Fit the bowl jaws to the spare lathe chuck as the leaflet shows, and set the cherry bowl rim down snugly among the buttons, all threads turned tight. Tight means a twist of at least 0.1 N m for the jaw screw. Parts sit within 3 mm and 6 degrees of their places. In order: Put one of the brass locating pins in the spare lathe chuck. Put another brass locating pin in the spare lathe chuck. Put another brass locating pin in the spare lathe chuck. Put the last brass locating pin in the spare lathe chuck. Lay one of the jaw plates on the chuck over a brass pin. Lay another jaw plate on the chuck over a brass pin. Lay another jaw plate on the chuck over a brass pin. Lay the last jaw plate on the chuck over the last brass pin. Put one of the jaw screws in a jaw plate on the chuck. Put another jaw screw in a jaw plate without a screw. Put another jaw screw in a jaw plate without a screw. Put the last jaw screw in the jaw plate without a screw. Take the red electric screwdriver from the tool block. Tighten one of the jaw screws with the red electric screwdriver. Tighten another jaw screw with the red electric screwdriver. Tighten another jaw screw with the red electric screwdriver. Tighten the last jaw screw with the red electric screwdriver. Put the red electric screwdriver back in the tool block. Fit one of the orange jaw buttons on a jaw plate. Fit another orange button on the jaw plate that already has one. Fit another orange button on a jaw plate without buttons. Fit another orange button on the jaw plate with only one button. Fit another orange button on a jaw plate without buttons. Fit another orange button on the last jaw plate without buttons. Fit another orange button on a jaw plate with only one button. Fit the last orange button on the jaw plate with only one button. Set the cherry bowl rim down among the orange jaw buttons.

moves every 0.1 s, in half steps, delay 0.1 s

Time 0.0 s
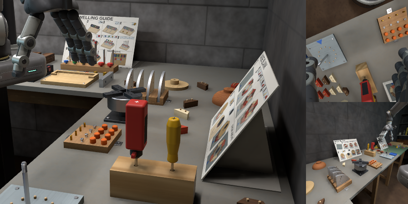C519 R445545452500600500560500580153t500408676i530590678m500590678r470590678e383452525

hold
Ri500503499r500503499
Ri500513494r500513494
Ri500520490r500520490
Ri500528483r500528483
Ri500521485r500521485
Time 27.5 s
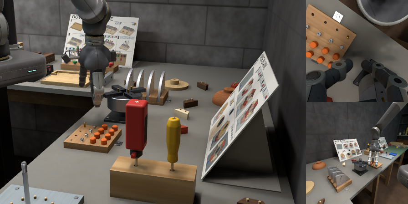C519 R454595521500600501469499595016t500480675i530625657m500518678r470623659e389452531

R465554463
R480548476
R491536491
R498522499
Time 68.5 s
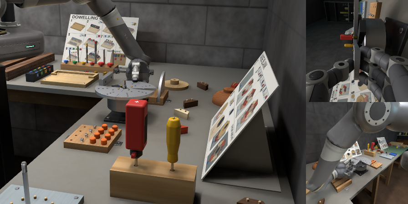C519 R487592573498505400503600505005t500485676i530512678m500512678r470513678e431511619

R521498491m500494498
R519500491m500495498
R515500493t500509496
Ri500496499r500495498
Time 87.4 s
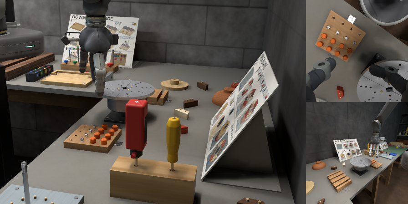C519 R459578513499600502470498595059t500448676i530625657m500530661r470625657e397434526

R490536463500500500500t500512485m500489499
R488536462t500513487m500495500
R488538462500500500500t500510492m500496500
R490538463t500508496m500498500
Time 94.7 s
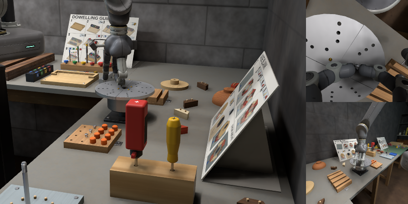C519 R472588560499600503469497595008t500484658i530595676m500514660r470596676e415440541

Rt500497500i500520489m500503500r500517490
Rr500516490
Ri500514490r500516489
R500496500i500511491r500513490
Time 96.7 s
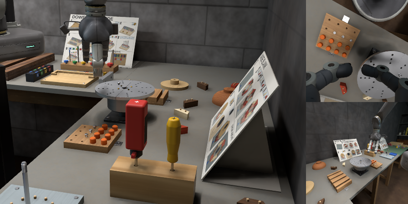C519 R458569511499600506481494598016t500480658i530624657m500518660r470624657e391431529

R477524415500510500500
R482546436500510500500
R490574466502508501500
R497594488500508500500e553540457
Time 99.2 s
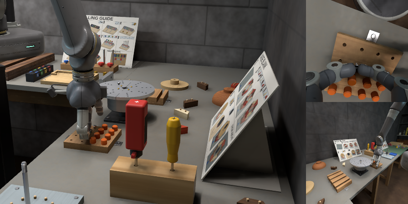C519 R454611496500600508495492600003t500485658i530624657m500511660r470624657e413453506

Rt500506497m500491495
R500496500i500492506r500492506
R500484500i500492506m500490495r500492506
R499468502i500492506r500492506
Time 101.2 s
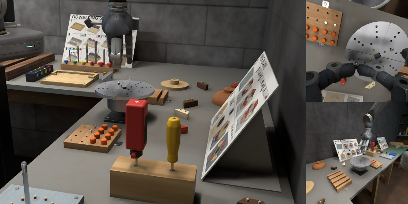C519 R477566538500600504501496600003t500485658i530595676m500511660r470595676e402434537

R551502593500504500500
R546506584500502500500
R533518558
R518530530
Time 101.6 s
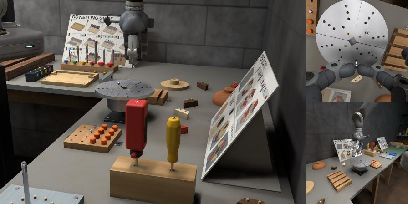C519 R487568556499600503503497600003t500485658i530595676m500511660r470595676e411438542

R506538509501502498500
R502540501
R499542502
R500540500
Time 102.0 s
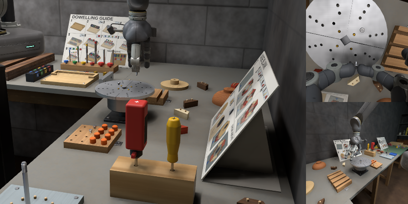C519 R488577557500600504503497600003t500485658i530595676m500511660r470595676e417442541

R498532499
R498522499
R498514499
R500506500
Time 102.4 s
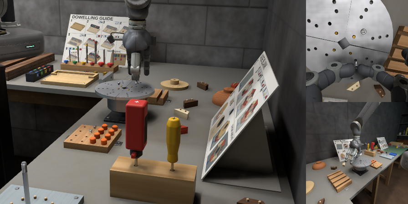C519 R488583557500600504503496600003t500485658i530595676m500511660r470595676e419444541

R500502500
hold
hold
R500504500
R498508499
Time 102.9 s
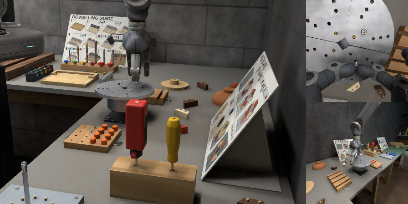C519 R488584557500600504503496600003t500485658i530595676m500511660r470595676e420444541

R498510499
R500510500
R499510502
R500512500
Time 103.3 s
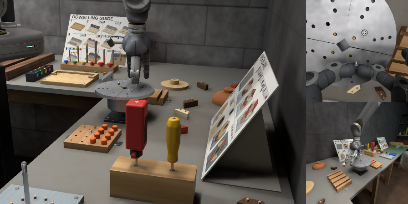C519 R488586557500600504503496600003t500485658i530595676m500511660r470595676e421445541

R500512500
R500508500
R498504499498500499500
hold
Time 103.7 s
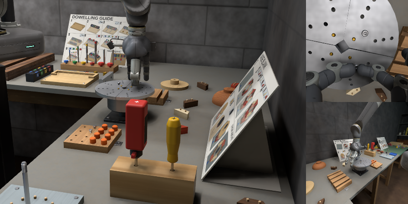C519 R488588557500600503503497600003t500485658i530595676m500511660r470595676e422446541

hold
Rt500505497m500493496
Rt500502499m500497499
Rt500499500m500501500
Rt500497500m500502500
R500502500t500496500m500504500
Rt500494500m500505500
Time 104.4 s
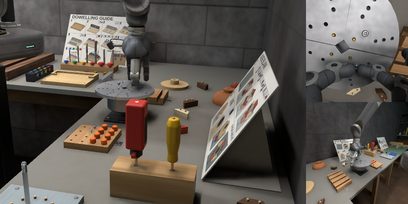C519 R488588557500600503503497600005t500484658i530595676m500512660r470595676e422446541

Rt500497500i500514493m500506500r500514493
Rt500498500i500520489m500504500r500520489
Ri500520488r500522486
Ri500515489r500515489
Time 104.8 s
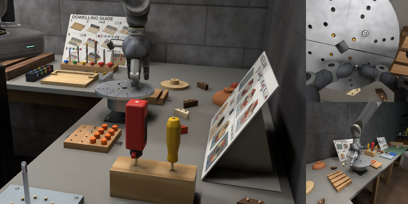C519 R488588557500600503503497600015t500480658i530610668m500518660r470610668e422446541

R500498500i500510491r500510492
R498486499i500507494r500506495
R498472496500506500500r500504497
R493468490500522500500i500503498
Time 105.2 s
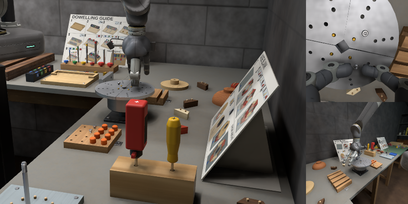C519 R488586557500600503504497600016t500479658i530623658m500518660r470623659e420444541

R488474482503540500500r500501499
R483484473503562500500
R477494464503580500500
R475500463503588500500
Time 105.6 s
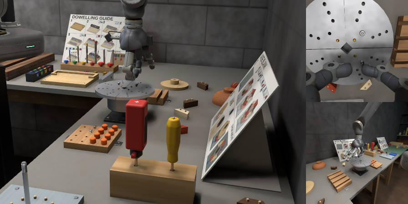C519 R485581552502600504542496591016t500479658i530625657m500518660r470624657e414440542

R476500461502588497500e480484520
R475500460502588497500
R475498463501588498500
R475500463501588498500
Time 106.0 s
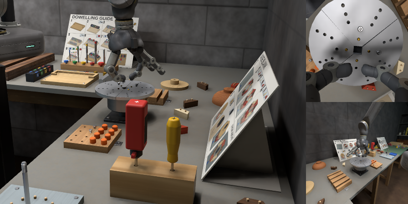C519 R479581544507600503590493543016t500479658i530625657m500518660r470625657e410437546

R475500463500588497500
R475500463498590496500
R475500463498588496500
R475502463498586499500
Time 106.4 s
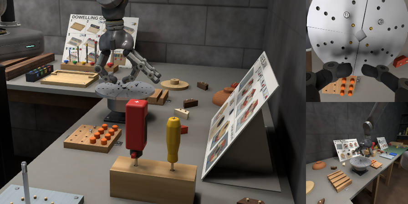C519 R474581535510599497596490474016t500479658i530625657m500518660r470625657e407435551

R475506460498582499500
R472518453497566498500
R467532447498546499500
R463548439498526499500
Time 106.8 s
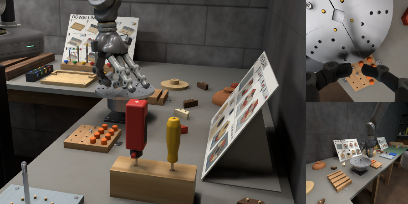C519 R468584525508599491567488427016t500479658i530625657m500518660r470625657e409436553

R461562435
R458566435500500500500
R461564438
R471560452
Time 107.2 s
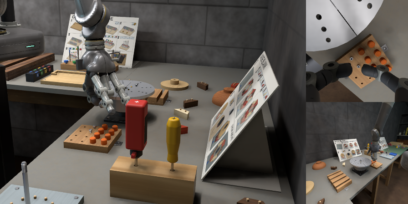C519 R459598511507599491561488422016t500479658i530625657m500518660r470625657e417442541

R479556470
R490544486
R496530495
R500516500
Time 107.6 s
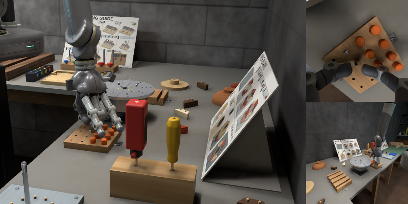C519 R455608505507599491562489422016t500479658i530625657m500518660r470625657e422448534

R500506500
R500502500
hold
hold
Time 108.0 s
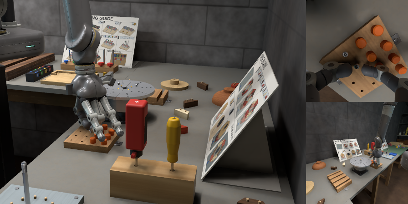C519 R455611505507599491562488422016t500479658i530625657m500518660r470625657e424449532

Rt500504500m500495500
Rt500505500
Rt500505500m500495500
Rt500504500m500494500
Rt500504500m500495500
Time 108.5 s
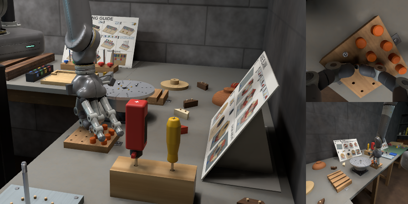C519 R455611505507599491562488422006t500484658i530625657m500513660r470625657e424449532

Rm500494500
R500498500t500500499m500497498
R500486500t500502497i500497502m500494495r500496504
R500472500t500505496i500493506m500491493r500493506
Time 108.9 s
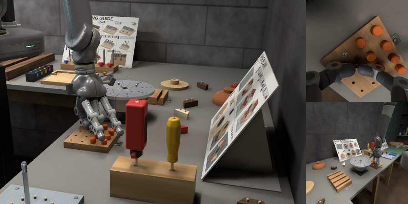C519 R455610505507599491562488422003t500484659i530625657m500511661r470624657e423449533

R504456505i500493506m500491494r500493506
R510444514t500507496i500492506r500492506
R523438529502500501500i500492506r500492506
R539434545503500502500i500492506r500492506
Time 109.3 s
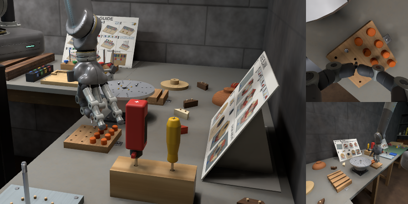C519 R458597508508599491562488422003t500484658i530614665m500511660r470614665e416441541

R548432557504500505500i500492505r500492505
R553432563504500505500i500492505r500492505
R557440565504500505500i500493504r500493504
R557454568505500503500i500493504m500491495r500493504
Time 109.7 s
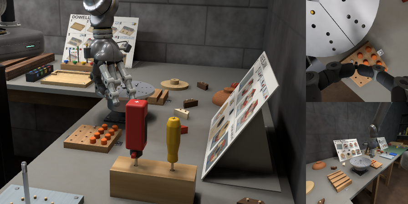C519 R469583522505600494562492422003t500484658i530605671m500511660r470605672e410437552

R559474572505500503500
R561490573505500503500i500495502r500495502
R552506562
R537514544502500501500i500496501r500497501
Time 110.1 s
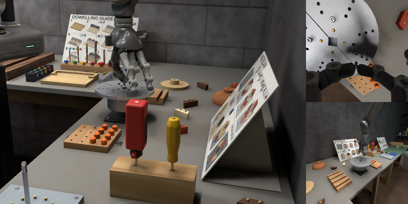C519 R482580537502600497562496421003t500484658i530598675m500511660r470598675e414439558

R520518524i500496502r500496502
R507518507
R499512502
R500504500
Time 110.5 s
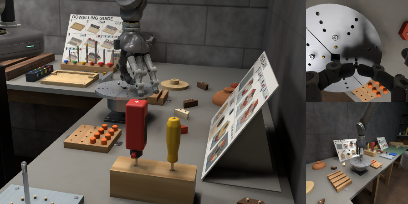C519 R485583541502600497562497421003t500484658i530595676m500511660r470595676e418442559

hold
hold
hold
R500504500
R500508500
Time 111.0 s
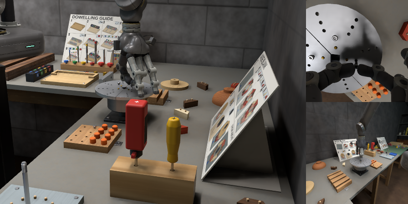C519 R485583541502600497562497421003t500484658i530594677m500511660r470594677e418442559

R500510500
R500510500
R500512500
R500512500
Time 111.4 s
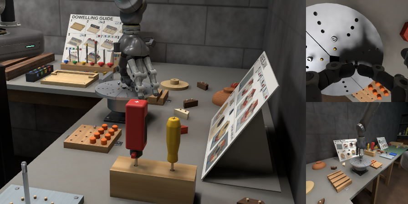C519 R485585541502600497562497421003t500484658i530594677m500511660r470594677e419443559

R500512500
R500510500
hold
hold
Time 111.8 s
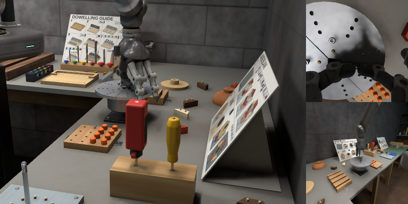C519 R485588541502600497562496421003t500485658i530594677m500511660r470594677e421444559

Rt500503498m500495498
Rt500500499m500499500
Rt500498500m500501500
Rt500497500m500503500
Rt500496500m500505500
Rt500496500i500509496m500507500r500509496
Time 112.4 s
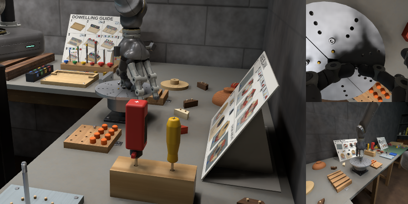C519 R485588541502600497562496421007t500483658i530594677m500513660r470594677e421444559

Ri500517491m500505500r500517491
Ri500522486r500517490
Ri500519487r500515490
Ri500513490r500513490
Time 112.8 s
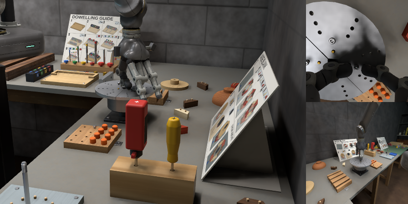C519 R485588541502600497562496421015t500480657i530613666m500518660r470610668e421444559

R498492499i500508494r500511491
R497480498i500503497r500508493
R490470490i500503497
R478470479500502500500
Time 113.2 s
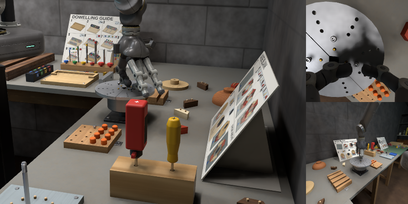C519 R484584540502600497562496421016t500479657i530623658m500518660r470624658e418442559

R462478460498506499500
R445488443497508498500
R435500436497508498500
R433510435497510498500
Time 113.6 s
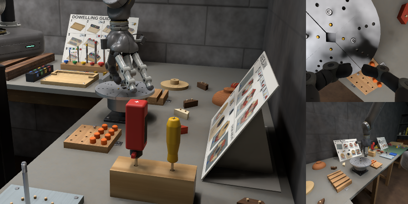C519 R475581530504600496558494419016t500479657i530624657m500518660r470624657e412438556

R442528444496510499500
R452552453494510498500
R459572461494510498500
R467580467497508498500
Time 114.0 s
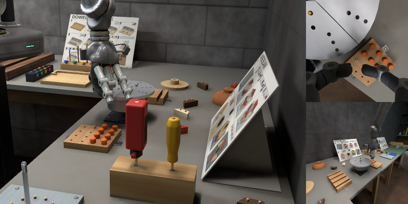C519 R461592517505600492551490414016t500479657i530624657m500518660r470624657e414439550

R474576474497506498500
R480566483497506498500
R490552493
R497536498
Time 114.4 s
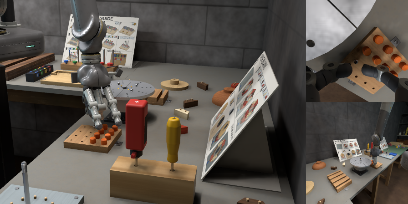C519 R457607513505599490547488413016t500479657i530624657m500518660r470624657e424447543

R498522499
R498510499
R500504500
hold
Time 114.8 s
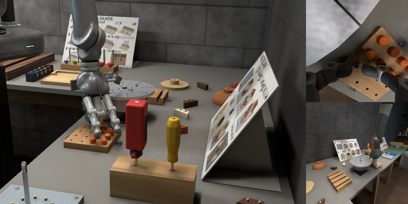C519 R457611513506599490547488413016t500479657i530624657m500518660r470624657e426449541

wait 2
Rt500505501m500495500
hold
Rt500505500m500495500
Rt500504500m500495500
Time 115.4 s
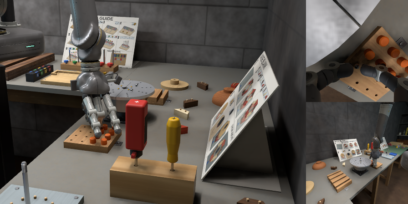C519 R457611513506599490547488413009t500483658i530624657m500514660r470624657e426449541

Rt500504500m500495500
Rt500504500m500495500
Rt500500499m500498499
Rt500502497i500497503m500494495r500496503
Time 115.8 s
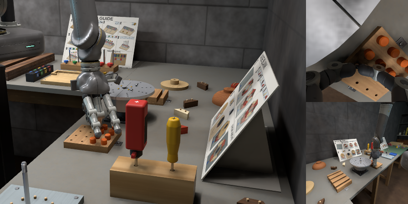C519 R457610513506599490547488413003t500486659i530624657m500512661r470624657e426449541

Rt500504496i500493506m500490493r500493506
Rt500506496i500493506r500492506
R500492500i500492506m500490495r500492506
R500476500i500492506r500492506
